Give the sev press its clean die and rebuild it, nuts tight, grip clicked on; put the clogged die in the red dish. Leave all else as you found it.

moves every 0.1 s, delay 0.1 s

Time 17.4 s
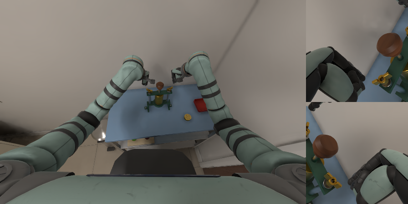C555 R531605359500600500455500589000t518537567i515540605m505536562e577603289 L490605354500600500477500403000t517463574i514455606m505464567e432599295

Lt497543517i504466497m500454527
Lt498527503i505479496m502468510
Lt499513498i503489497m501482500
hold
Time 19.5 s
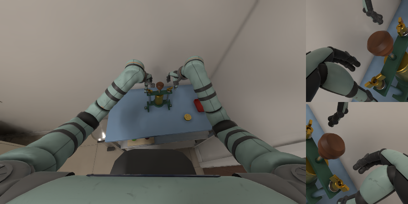C555 R528611359500600500456500590055t513506605i520572605m505575605e575605287 L493611355500600500468500405061t513498606i520425606m505424605e431600294

R496509499t500506500i500490500m500488500 L504510500500504500500t500497498i500512500m500512500
R498508499t500504500i500495500m500495500 L502509499t500493499i500505500m500507500
R499508499t500503500i500497500m500495500 L501509499t500490500i500505500m500505500
R500508499t500503500 L500508499t500497500i500501500m500501500
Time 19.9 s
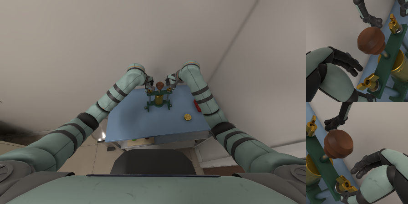C555 R527615359500600500457500590036t513514605i520562606m505563605e574606286 L495616355500600500464500407044t513493604i520436605m505436605e431601293

R500508499t500501500i500498500m500499500 L500508499t500497500i500504500m500503500
R500507499t500506499i500496499m500497499 L500507499i500502500m500502500
Rt500502500i500500499m500499500 L500503499t500495500i500502500
R500500499i500501500m500500501 Lt500495500
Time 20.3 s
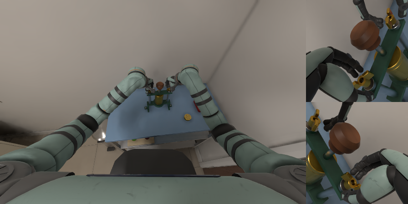C555 R527620359500600500457500590028t513519604i520559605m505560605e575607284 L495620356500600500464500407035t513487604i520439605m505439605e431602292

Li500503500m500502500
Rm500501500 Li501500500m501500500
Li500499500m500499500
Lm500499500
hold
Rt500504500i500497500m500497500 Lt500497500i500503500m500503500
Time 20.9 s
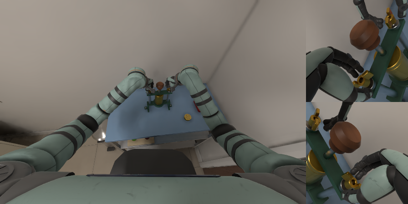C555 R527620359500600500457500590030t513518605i520560605m505561605e575608284 L495620356500600500464500407031t513482605i520439605m505439605e431602292

Rt500506500i500495500m500495500 Lt500495500i500505500m500505500
Rt500506500i500495500m500495500 Lt500495500i500505500m500505500
Rt500505500i500495500m500495500 Lt500495500i500505500m500505500
Rt500505500i500495500m500495500 Lt500496500i500505500m500505500
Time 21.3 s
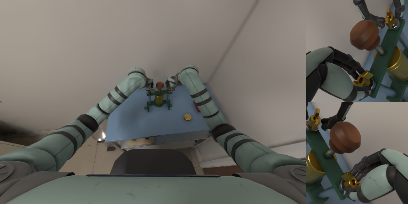C555 R527620359500600500457500590019t513524605i520556605m505556605e575608284 L495620356500600500464500407021t513478605i520444605m505444605e431602292

Rt500505500i500495500m500495500 Lt500496500i500505500m500505500
Rt500500499i500495500m500495500 Lt499500500i500506500m500505500
Rt500499499m500495500 Lt500501500i500506500m500505500
Rt500506498i500498499m500499499 Li500501500m500505500
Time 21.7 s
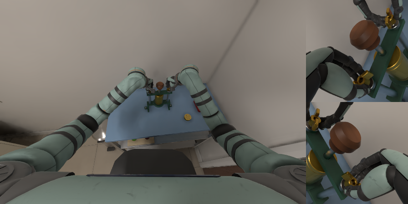C555 R527620359500600500457500590013t513525605i520551606m505551606e575608284 L495620356500600500464500407014t513476605i520450606m505450605e431602292

Rt501512497i499497498m500498498 Lt500497499i500502499m500501499
Rt502517495i499495498m500496497 Lt501491498i499504499m500502499
Rt502516495i499494498 Lt501487497i499506498m500503498
Rt501513496 Lt501489497
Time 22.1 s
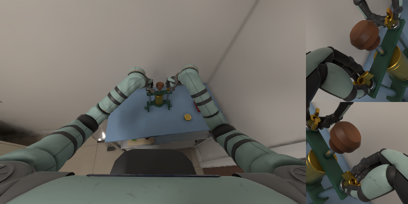C555 R527620359500600500457500590010t513527604i520551605m506550605e575608284 L495620356500600500464500407012t513475604i520451606m505451605e431602292

Rt501510498i499495499m499497499 Li499506498m500505498
hold
R499498499i499495498
Rt501511497
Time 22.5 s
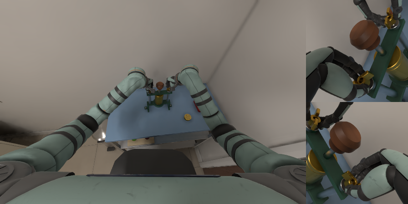C555 R527620359500600500457500590011t513527605i520551606m505550605e575608284 L495620356500600500464500407011t513475604i521451606m506452605e431602292

hold
hold
hold
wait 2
R500498499501497500500 L499498499500497500500
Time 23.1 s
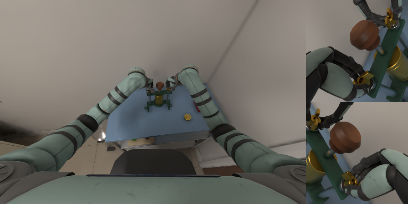C555 R527620359500600500457500590011t512527605i520551605m505550605e575608284 L495620356500600500464500407011t513475604i521451606m506452605e430602292

R500497499501494500500 L499498499500494500500
R499497499500491500500 L500497499500491500500
R499495499500489500500 L500495499500489500500
R500489499500489500500 L500489498500489500500
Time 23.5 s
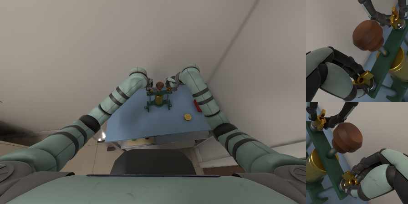C555 R527620359500600500450500586011t512527605i520551605m505550605e576607285 L495620356500600500472500404011t513475604i521451606m506452605e432603292

R502484497500491500500 L497484496500490500500
R512486490500497500500 L490487487
R522492482500504500500 L482493476500501501500
R531500474500510500500e519512475 L474500466500505501500t502489498i498507498e474514479
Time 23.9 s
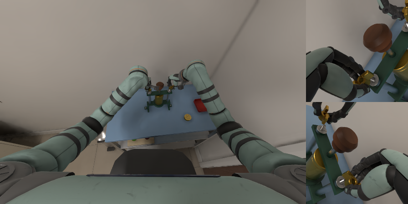C555 R530615356500600500441500581010t512528605i520551605m505550605e580605285 L492615352500600500485500401011t513475604i521451606m506452605e435604290

R534508470500512500500t502512496i499493498m500496498e519516466 L470508462500506500500t502488497i498508497m499505497e466515473
R527524473500510500500t502514496i498492498m500495498 L474524468500505500500t502487496m499506497e466514469
R516539480499507500500 L482539477t502486495e471511469
R507548488t502512496 L488547485t502488496m500504498e477509473
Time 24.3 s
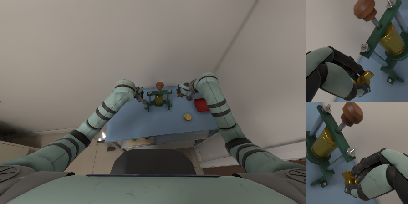C555 R543622346500600501454499589010t513528605i520552606m505550605e588611272 L481622339500600501478501402010t513475605i520451606m505452605e422611279

R501551492t502509497i499493498m500497499 L492550491t501490498i499507498m500503499
R499551493t502510497m500496499 L494552493t501490497
R498550493t501512496i499492497m500496498 L494550492500501500500t502488497i498508497m500504498
R498547492t501513496m500495498 L495547492t502487496m500505498
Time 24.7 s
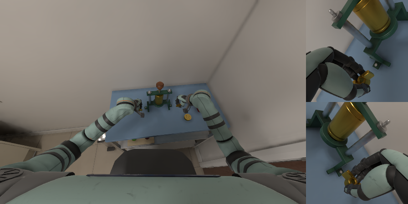C555 R543645342500600500455500589010t513528605i520552606m505550605e587617259 L478645335500600500477500403011t513474604i521451606m505452605e415614268

R499542493t501514495i499491497 L495543493t502486496i497509497
R499533495 L496533495e497501493
R499524497 L498524497e499500497
R500518499 L499518498t502487496i498510496e501500499
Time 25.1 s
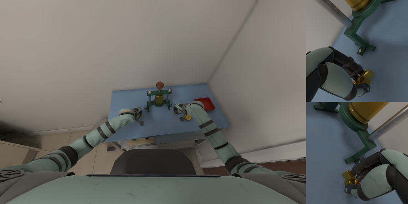C555 R543662340500600500455500589010t513528604i520551605m505550605e585620254 L476662333500600500477500403010t513474604i520451606m506452605e413616263

R500514499t501509498i498493498m500497499 L500514499t501491497i499508497m499503498
R500507499 L500507499
Rt501509497 L500501499
Rt501510497i499494498 Lm500502499
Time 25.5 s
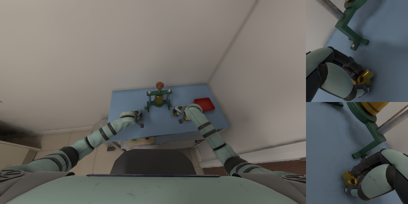C555 R543668340500600500455500589011t513528605i520551606m505550605e584620253 L476668332500600500477500403010t513475604i520451606m505453604e413616262

hold
hold
hold
hold
hold
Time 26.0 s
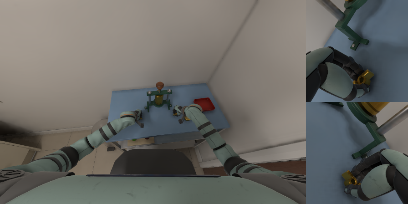C555 R543668340500600500455500589010t513528605i520551606m505550605e584620253 L476668332500600500477500403010t512475604i520451606m505453604e413616262

R500499500
hold
hold
R500498499
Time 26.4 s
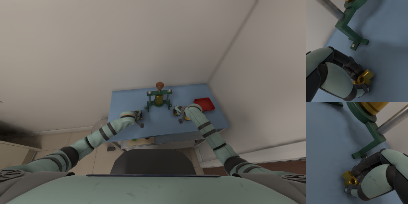C555 R543668340500600500455500589010t513528605i520551606m505550605e584620253 L476668332500600500477500403010t513475604i520451606m505453604e413616262

Rt501505499i500497499m500498499 L500499499t501495499i499504499m500501500
R500499499500501500500t500499500i500499500m500499500 L500499499500501500500t500499500i500501500m500501500
Ri500501500m500501500 Lt500501500i500499500m500499500
Rt500499500i500502500m500502500 Lt500501500i500498500m500498500
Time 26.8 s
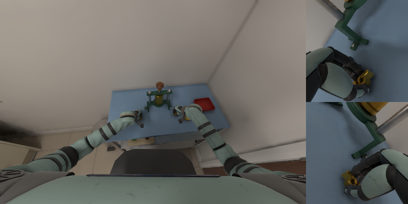C555 R543668340500600500456500590012t513526605i520552606m506551605e584620253 L476668332500600500476500403012t512476605i521450606m505452605e413616262

Rt500499500i500503500m500503500 Lt500502500i500498500m500497500
Rt500498500i500503500m500503500 Lt500502500i500497500m500497500
Rt500492500i500508500m500508500 Lt500508500i500488499m500490500
Rt500487500i500512500m500513500 Lt500513500i500481498m500485500
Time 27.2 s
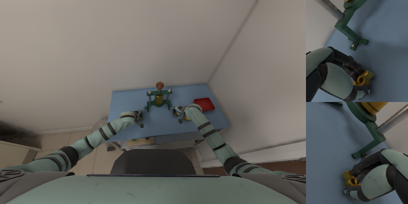C555 R543668340500600500456500590018t512524605i520555606m506554605e583620253 L476668332500600500476500403018t512478605i521448606m505449605e413616262

R500494499t500484500i500515500m500516500 L500495499t500516500i499480499m500481500
R500487499t500483500i500517500m500517500 L500487499t500515500i499485500m500483500
R500479499t500484499i500516499m500516499 L500478500t500509500
R501472499i500510499 L501471501i500497500
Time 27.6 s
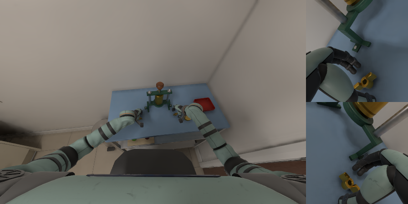C555 R543665340500600500456500590055t512506605i520574606m506573606e584620253 L476665332500600500476500403056t512495605i520426605m505428605e413616262

R501464500m500505500 L503463502t501501500
R502457500 L506456504
R503454500e504496510 L507453505e506496517
R503452500e503495513 L508452506
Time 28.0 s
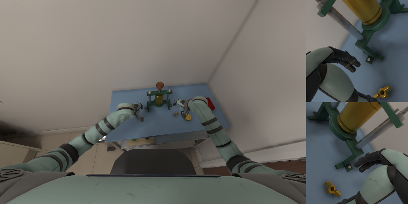C555 R544648340500600500456500590070t512498604i520581605m506581605e586619255 L478648334500600500476500403061t513498605i520424605m505425605e413615265

R503451500 L508451506
R503451499 L508451506
R503453499500499500500 L510452507
R502456499 L514454510
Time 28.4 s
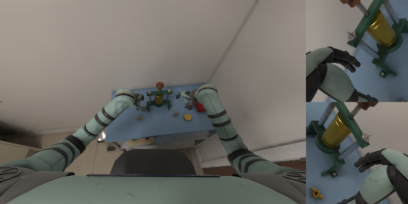C555 R545630340500600500456500590070t512498604i520581605m506581605e588616261 L481630337500600500476500403061t513498605i520424605m505425605e418613274

R502463500 L520458514501500501500
R502473500e503491516 L526464518502500501500
R501483499e500495509 L531470521503500500500e528480531
L534475523503499500500e520471534
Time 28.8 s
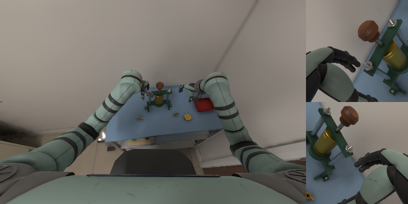C555 R546614340500600500455500589070t512498604i520581605m506581605e591611269 L491610344499600502476501403061t513498605i520424605m505425605e431608286

R499497499 L534480523503499500500e516466534
L533483523503500500500e513464531
R499499499 L528488519e510467526
L520494513502499499500e507477516
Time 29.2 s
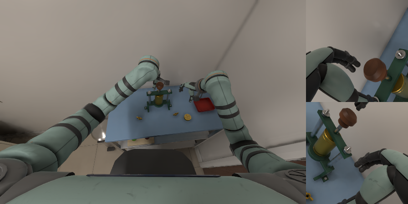C555 R546613340500600500455500589070t512498604i520581605m506581605e591610270 L506602355498600505476505403061t513498605i520424605m505425605e439594300

L512499507e505489507
hold
hold
hold
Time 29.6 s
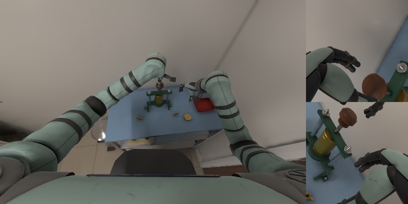C555 R546613340500600500455500589070t512498604i520581605m506581605e591610270 L511602357499600506477506403061t513498605i520424605m505425605e442587305

L499498499
hold
L499500499
L500505498
L500511497t500498499i500504500m500503500
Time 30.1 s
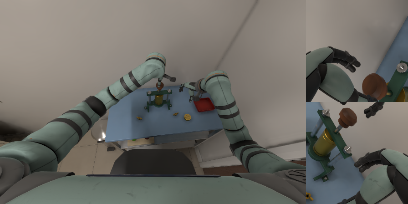C555 R546613340500600500455500589070t512498604i520581605m506581605e591610270 L511602358499600506477506403061t513498605i520424605m505425605e442588305

L499517497t500496499i500506500m500505500
L499520498t500495500i500506500m500505500
L499518499t500494500i500506500m500505500
L499514499t500494500i500506500m500505500
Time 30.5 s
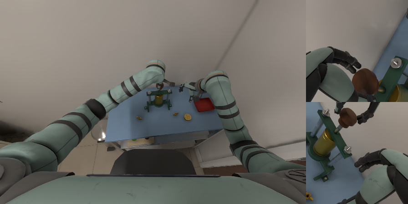C555 R546613340500600500455500589070t512498604i520581605m506581605e591610270 L511608357499600506477506403054t513495604i520428605m505428605e441591303

L499507499t499495500i500505500m500505500
Lt499496500i500505500m500505500
L499499499t500496500i500505500m500504500
Lt500496500i500504500m500504500
